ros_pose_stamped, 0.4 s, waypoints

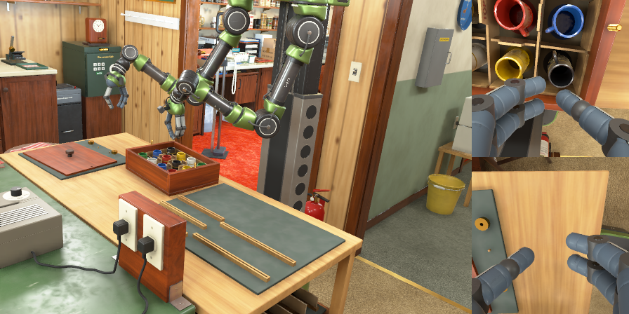R 555 -434 167, 0 0 -100, -96 -27 0, 30, tips 0 -24 146, 12 23 147, -12 23 147. L 466 -46 133, 0 0 -100, 15 -99 0, 10, tips 0 14 145, 12 -13 147, -12 -12 146. Base. Camera 1301 1477 675, -57 -75 -34, -81 58 9
right_pose: {position: {x: 0.5552, y: -0.4343, z: 0.1672}, orientation: {x: 0.797, y: -0.604, z: 0.001, w: 0.000}}
right_gripper: {position: 0.0299}
right_thumb: {thumb_x: 0.0000, thumb_y: -0.0239, thumb_z: 0.1456}
right_index: {index_x: 0.0115, index_y: 0.0229, index_z: 0.1465}
right_middle: {middle_x: -0.0115, middle_y: 0.0232, middle_z: 0.1470}
left_pose: {position: {x: 0.4658, y: -0.0463, z: 0.1332}, orientation: {x: -0.997, y: -0.074, z: 0.000, w: 0.001}}
left_gripper: {position: 0.0096}
left_thumb: {thumb_x: 0.0000, thumb_y: 0.0141, thumb_z: 0.1453}
left_index: {index_x: 0.0115, index_y: -0.0128, index_z: 0.1466}
left_middle: {middle_x: -0.0115, middle_y: -0.0125, middle_z: 0.1463}
base: {forward: 0.0000, left: 0.0000, turn_left: 0.000}

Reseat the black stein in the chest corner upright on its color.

right_pose: {position: {x: 0.5554, y: -0.4343, z: 0.1672}, orientation: {x: 0.797, y: -0.604, z: 0.001, w: 0.001}}
right_gripper: {position: 0.0298}
right_thumb: {thumb_x: 0.0000, thumb_y: -0.0240, thumb_z: 0.1455}
right_index: {index_x: 0.0115, index_y: 0.0225, index_z: 0.1472}
right_middle: {middle_x: -0.0115, middle_y: 0.0233, middle_z: 0.1470}
left_pose: {position: {x: 0.4662, y: -0.0451, z: 0.0819}, orientation: {x: -0.997, y: -0.074, z: 0.000, w: 0.001}}
left_gripper: {position: 0.0098}
left_thumb: {thumb_x: 0.0000, thumb_y: 0.0142, thumb_z: 0.1453}
left_index: {index_x: 0.0115, index_y: -0.0130, index_z: 0.1465}
left_middle: {middle_x: -0.0115, middle_y: -0.0117, middle_z: 0.1462}
base: {forward: 0.0000, left: 0.0001, turn_left: 0.000}
